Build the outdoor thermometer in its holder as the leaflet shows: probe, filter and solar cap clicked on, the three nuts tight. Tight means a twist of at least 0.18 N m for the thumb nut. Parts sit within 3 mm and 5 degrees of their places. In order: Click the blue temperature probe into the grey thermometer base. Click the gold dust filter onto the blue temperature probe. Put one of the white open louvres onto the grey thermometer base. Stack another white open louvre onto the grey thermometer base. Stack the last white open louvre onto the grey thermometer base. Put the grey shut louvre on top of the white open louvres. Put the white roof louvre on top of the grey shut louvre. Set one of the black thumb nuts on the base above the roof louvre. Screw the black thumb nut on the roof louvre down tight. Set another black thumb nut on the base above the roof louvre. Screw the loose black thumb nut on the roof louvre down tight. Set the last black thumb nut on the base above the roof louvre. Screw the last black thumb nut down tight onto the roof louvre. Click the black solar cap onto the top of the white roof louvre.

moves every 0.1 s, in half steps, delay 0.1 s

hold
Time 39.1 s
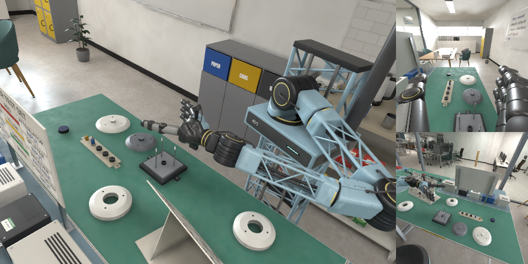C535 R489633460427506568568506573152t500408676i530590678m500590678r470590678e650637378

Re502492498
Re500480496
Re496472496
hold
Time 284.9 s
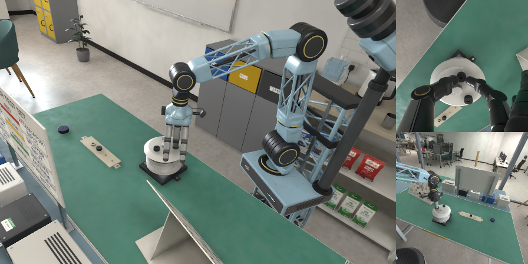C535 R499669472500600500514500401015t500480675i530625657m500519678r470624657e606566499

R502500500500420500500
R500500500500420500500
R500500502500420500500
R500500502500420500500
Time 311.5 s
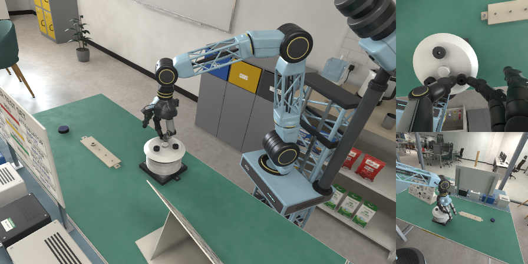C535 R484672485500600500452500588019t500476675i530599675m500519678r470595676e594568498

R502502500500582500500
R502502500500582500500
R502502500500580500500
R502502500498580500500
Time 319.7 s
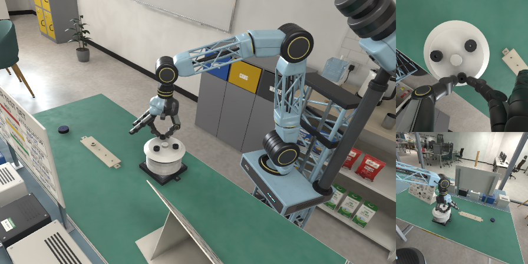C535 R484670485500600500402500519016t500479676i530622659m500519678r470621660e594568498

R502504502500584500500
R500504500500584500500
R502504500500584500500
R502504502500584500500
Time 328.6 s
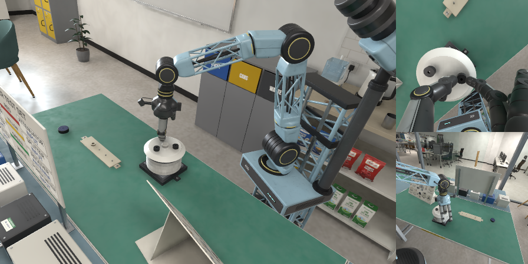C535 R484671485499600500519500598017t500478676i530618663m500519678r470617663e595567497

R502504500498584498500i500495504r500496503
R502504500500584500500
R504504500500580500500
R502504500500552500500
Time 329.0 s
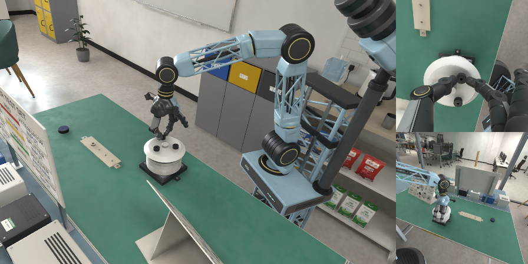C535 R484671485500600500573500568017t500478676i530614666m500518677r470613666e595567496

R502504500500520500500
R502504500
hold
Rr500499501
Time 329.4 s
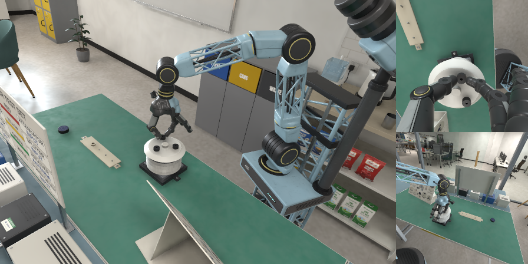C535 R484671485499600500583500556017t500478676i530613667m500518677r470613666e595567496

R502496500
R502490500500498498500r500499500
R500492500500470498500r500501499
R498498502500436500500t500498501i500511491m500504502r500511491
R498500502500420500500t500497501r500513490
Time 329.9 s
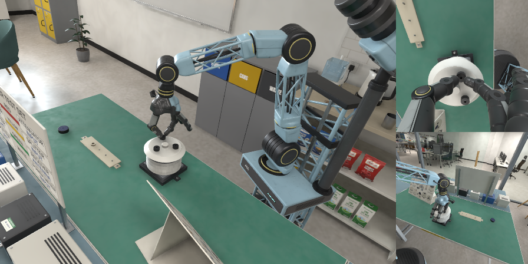C535 R484669485500600500573500569008t500482674i530613667m500514676r470613666e595567497

R500498500500432500500i500510492m500505502
R500500498500464500500
Ri500502498m500501500
hold
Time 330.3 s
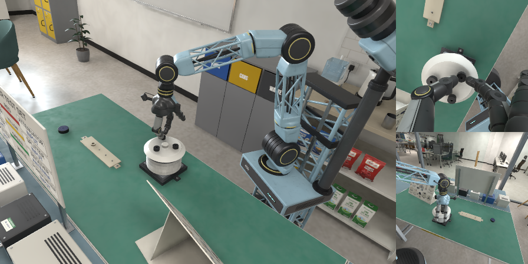C535 R484669485500600500540500592015t500480675i530625657m500518678r470625657e595567497

R500500500500500500500
R500498500
R500496500500492500500
R500496500500464500500
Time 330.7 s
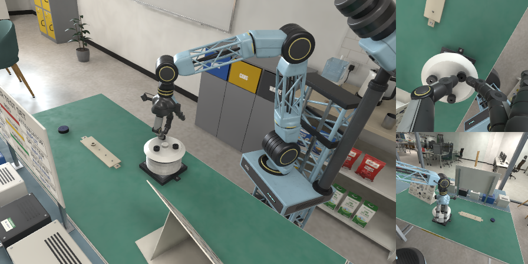C535 R484669485500600500538500593016t500480675i530625657m500519678r470625657e595567497

R498498502500434500500
R498500502500422500500
R500500500500420500500
R500500500500420500500
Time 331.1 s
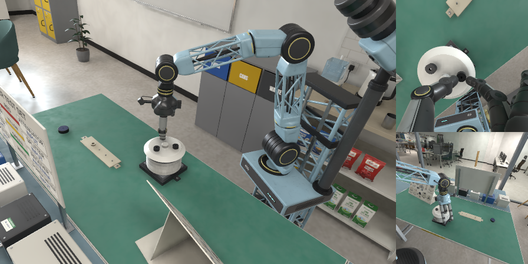C535 R484669486500600500484500599016t500480675i530625657m500519678r470625657e595567497

R498500500500420500500
R498500500500422500500
R500500500500422502500
R500500498500420502500
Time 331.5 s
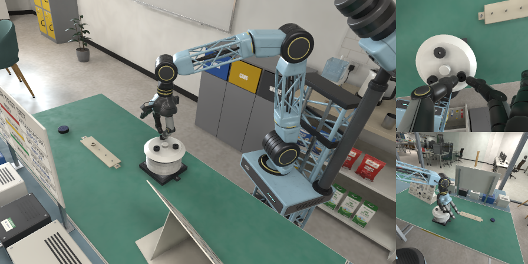C535 R484669485500600500430500572016t500480675i530625657m500519678r470625657e595567498

R500500500500418500500
R500500500500418500500
R500500500500418500500
R500498500500418500500
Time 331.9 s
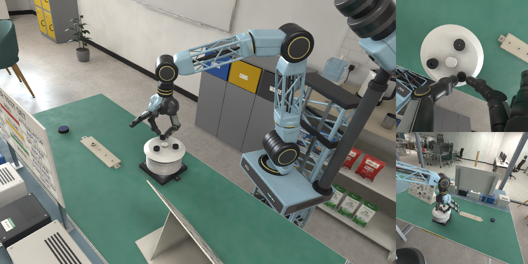C535 R484669485500600500401500517016t500480675i530625657m500519678r470625657e595567499

R500500500500418500500
R502500498502416500500
R500500498502418500500
R500500500500418500500
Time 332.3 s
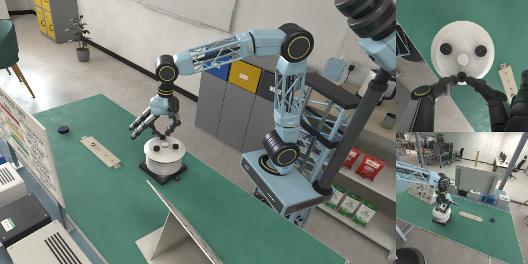C535 R484669485500600500411500455016t500480675i530625657m500519678r470625657e594567499

R500500500500418500500
R502500500500418500500
R500500498500418500500
R500500498500418500500
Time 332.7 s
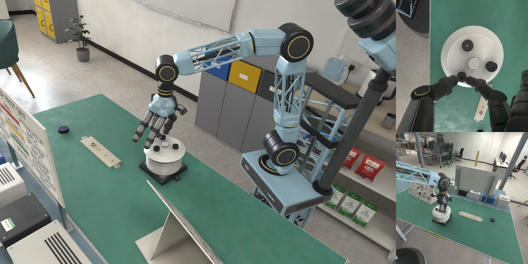C535 R484669485500600500455500411016t500480675i530625657m500519678r470625657e594567500

R500500500500418500500
R502500502500420500500
R502500500502422500500
R500500500502422500500
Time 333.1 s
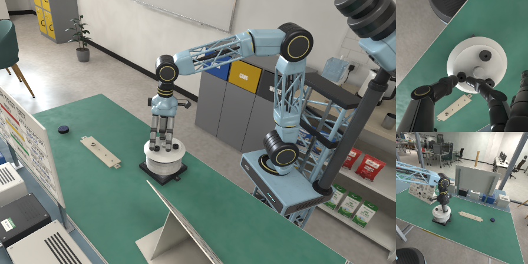C535 R484669485500600500515500401016t500480675i530625657m500519678r470625657e594567500

R500500500500420500500
R502498502500420500500
R502498500500422500500
R500500500500422500500
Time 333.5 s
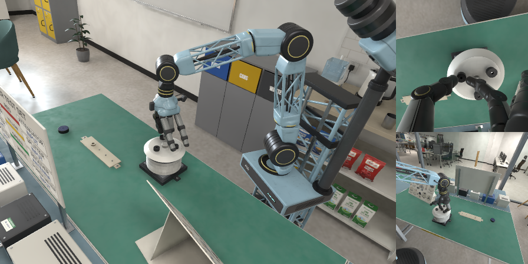C535 R485669485500600500569500427016t500480675i530625657m500519678r470625657e595567501

R500500502500420500500
R500500502500420500500
R500502500500432500500
R500510500500462500500
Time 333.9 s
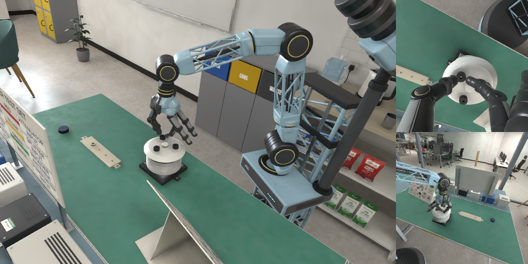C535 R485669485500600500597500477016t500480675i530625657m500519678r470625657e594567502

R500514500500498502500
R500508500500542500500
R500504500500572500500
R500504500500582500500
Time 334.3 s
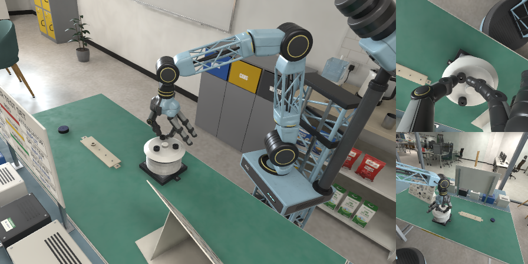C535 R484670485500600500589500455016t500480675i530625657m500519678r470625657e594567501

R502502500500584500500t500499501
R500504500500584498500
R500504500500584498500
R500504500498584500500
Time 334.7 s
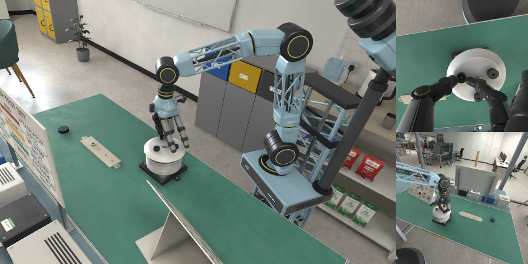C535 R484670485500600500546500411016t500480675i530625657m500519678r470625657e594567501

R500504500498584500500t500499501
R500504502500586498500
R500504500500586498500m500499499
R502504500500584500500
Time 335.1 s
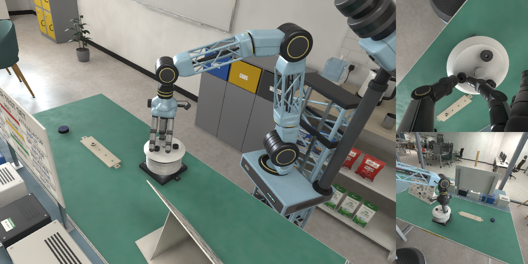C535 R484670485500600500484500401016t500480676i530625657m500519678r470625657e594568500

R502504500498584500500
R500504500498584500500t500498501
R500504500498584500500
R500504500500584498500m500498500
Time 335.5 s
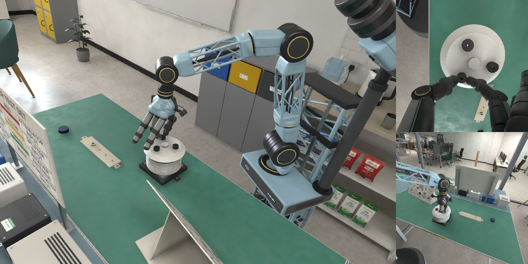C535 R484670485499600500429500429016t500480676i530625657m500519678r470625657e594567499

R502504500500584498500
R500504500498584500500t500498501
R500502500498584500500
R500502502500584500500
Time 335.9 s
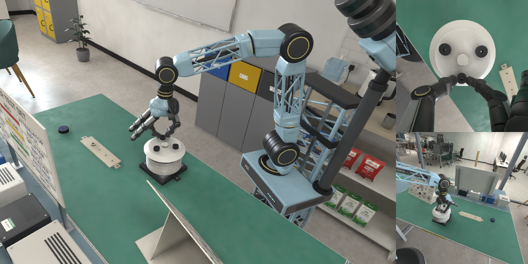C535 R484671485500600500401500485018t500478677i530625657m500519678r470625657e594568499

R500502500500582500500t500501500m500499500
R502502502500582500500
R500504502500582500500
R500502502500582500500t500502499
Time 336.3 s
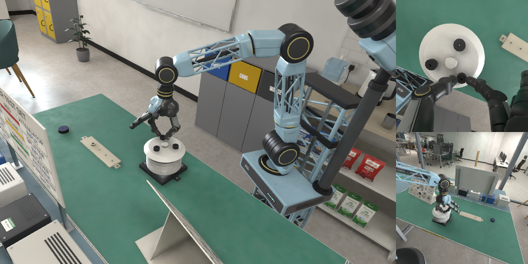C535 R484671485500600500411500546017t500478677i530625657m500519678r470625657e594568498

R502502502500582500500
R502502500500582500500
R502502500500582500500t500502499
R500502502498582500500t500502499
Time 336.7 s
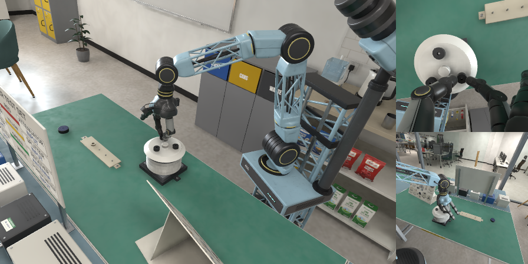C535 R484671485500600500456500590017t500478676i530625657m500519678r470625657e594568497

R500502502498582500500t500503499
R502502500500582500500
R502502500500582498500
R502502500500582498500
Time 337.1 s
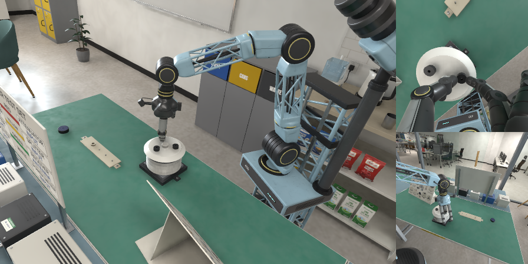C535 R484671485500600500517500598017t500478676i530625657m500519678r470625657e595568496

R502502500500582500500t500504499
R502502500500582500500m500498500
R502502500500582500500
R500502500500572500500t500504498
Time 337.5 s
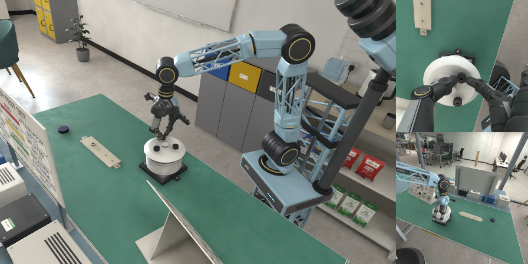C535 R484671485500600500572500569017t500478676i530625657m500519678r470625657e595568496

R502502500500540500500t500505498
hold
hold
R500494502
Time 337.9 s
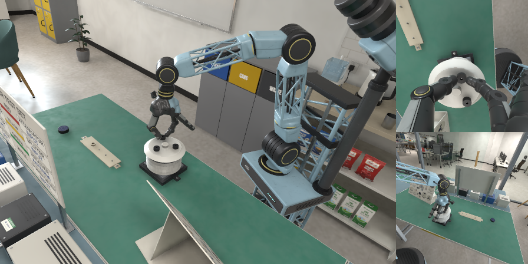C535 R484671485500600500584500555017t500478676i530625657m500519678r470625657e595568495

R500488502500492500500
R500490502500464500500t500504499
R500496500500434500500t500500501m500501500
R500500500500420500500t500498501
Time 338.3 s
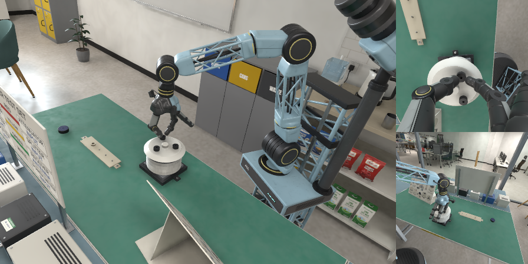C535 R484669485500600500566500575011t500482675i530625657m500517678r470625657e595567496

R500500500500418500500t500497501
R498500500500418500500
R498500500500418500500
R500498500500418500500
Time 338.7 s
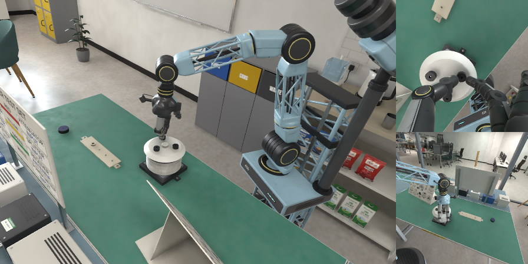C535 R484669485500600500509500600015t500480676i530625657m500518678r470625657e595567497

R500498500500418500500
R500500500500418502500
R498500500500418502500
R500500500500418500500
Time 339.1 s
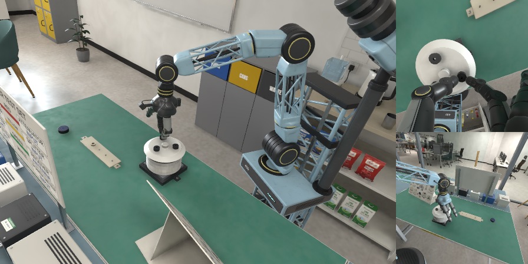C535 R484669485500600500449500586015t500480676i530625657m500519678r470625657e595567497

R500500498500418500500
R500500498500418500500
R500498500502418500500
R498500500502418500500
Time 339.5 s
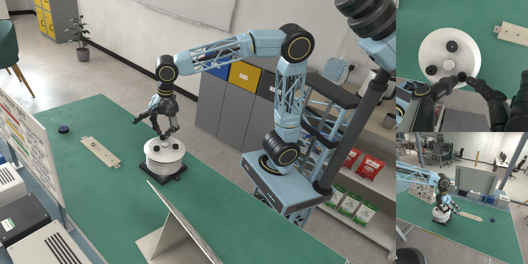C535 R484669485500600500408500539015t500480676i530625657m500519678r470625657e595567498

R500500500500418500500
R500500500500418500500
R500500500500418500500
R500500498500418500500
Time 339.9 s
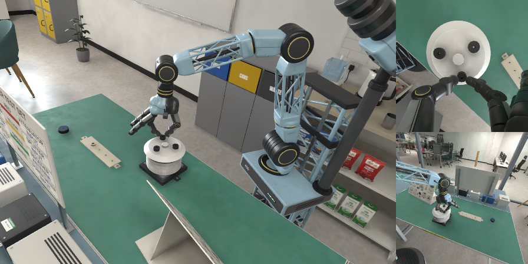C535 R484669485500600500403500477015t500480676i530625657m500519678r470625657e594567498

R500500500500420500500
R502500500500420500500
R502500500500418500500
R500500500500418500500
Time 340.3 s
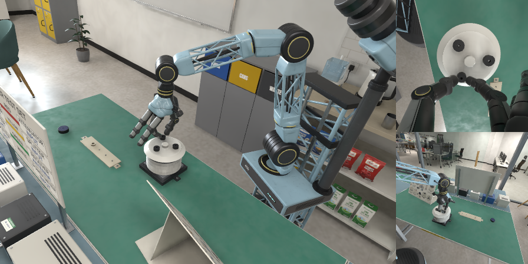C535 R484669485500600500435500424015t500480676i530625657m500519678r470625657e594567499

R500500500500418500500
R500500500502418500500
R502500500502418500500
R502500498500418500500
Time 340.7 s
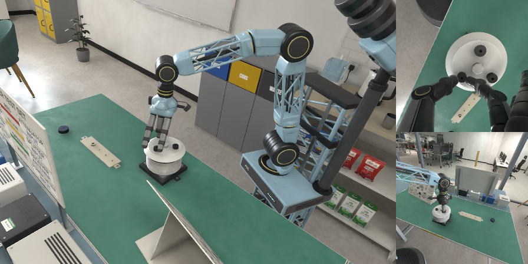C535 R484669485500600500492500400015t500480676i530625657m500519678r470625657e594567500

R500500500500418500500
R500500502500418500500
R500500500500418500500
R502498500500420500500
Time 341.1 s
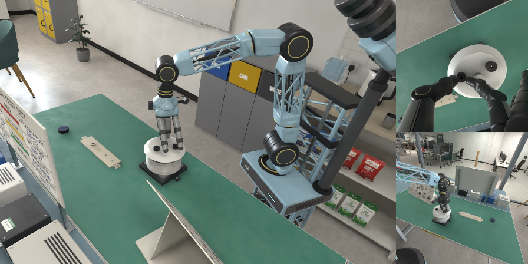C535 R484669485500600500553500415015t500480676i530625657m500519678r470625657e594567500

R500498500500420500500
R500500502500418500500
R500500502500418500500
R500502500500424500500
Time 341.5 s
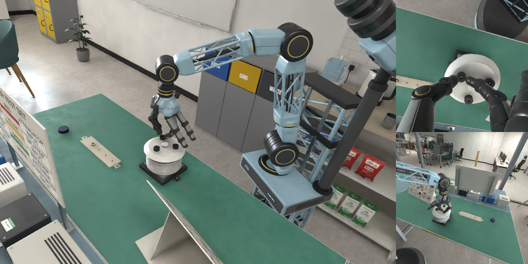C535 R485669485500600500592500462015t500480676i530625657m500519678r470625657e594567501

R500508500500452502500
R500514500500490500500
R502508500500534500500
R500506500500568500500
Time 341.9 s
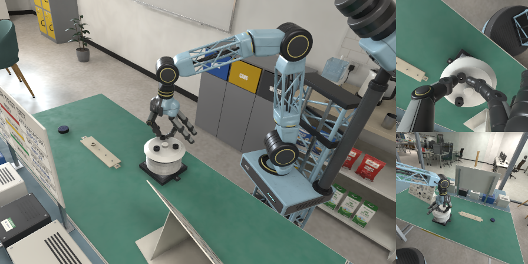C535 R484671485500600500596500472015t500480676i530625657m500519678r470625657e594567501

R502504500500582500500
R500504500500584498500
R500504500500584498500t500499501
R500506500500584500500
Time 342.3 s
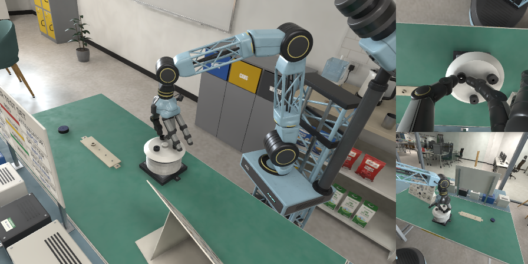C535 R484671485500600500562500422016t500480676i530625657m500519678r470625657e594567500

R500504500500584500500
R500504500498584500500
R500506500498586498500m500499499
R502506500498586498500
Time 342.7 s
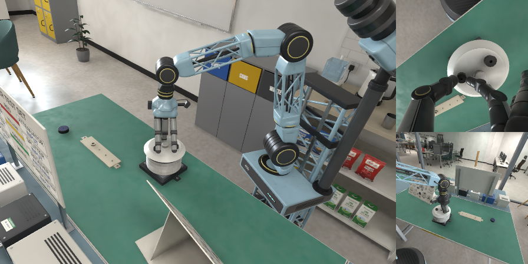C535 R484671485500600500503500400016t500480676i530625657m500519678r470625657e594568500

R500506500500584500500
R502504500500584500500t500498501
R500506500498584500500
R500506500498584500500
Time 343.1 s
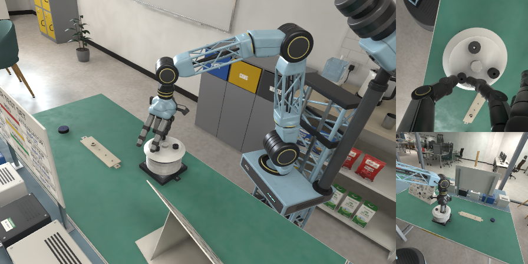C535 R484671485500600500444500417016t500480676i530625657m500519678r470625657e594568499

R500506500498584498500
R500506500500584498500
R500506500500584500500
R500506500500584500500m500498500
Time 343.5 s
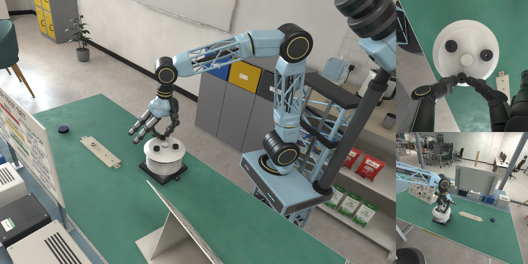C535 R484671485500600500406500466016t500480676i530625657m500519678r470625657e594568498

R500506502498584500500t500497500
R500506500498584500500
R502506500500584500500
R502506500500584500500t500498501
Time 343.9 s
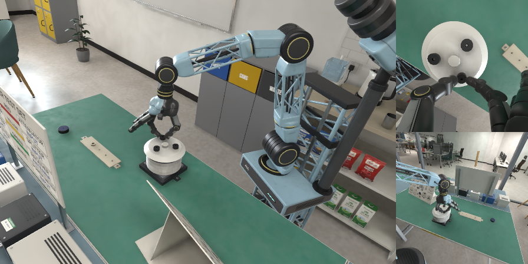C535 R484671485500600500404500528017t500478675i530625657m500519678r470625657e594568498

R502504500500584500500
R502504502500584500500
R502504500500584500500t500501500
R502504500500584500500
